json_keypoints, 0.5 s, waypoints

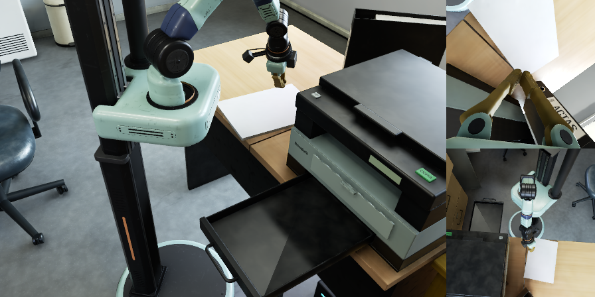R 293 274 171, 9 36 -93, 15 92 37, 0. Camera 314 -745 783, -14 75 -65, 98 18 0
{"arm": {"points": [281.9, 230.4, 282.4, 291.1, 264.9, 167.3, 294.1, 283.2, 174.8]}}

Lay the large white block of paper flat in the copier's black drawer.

{"arm": {"points": [279.8, 268.5, 246.9, 291.4, 308.7, 134.0, 296.6, 326.0, 142.5]}}
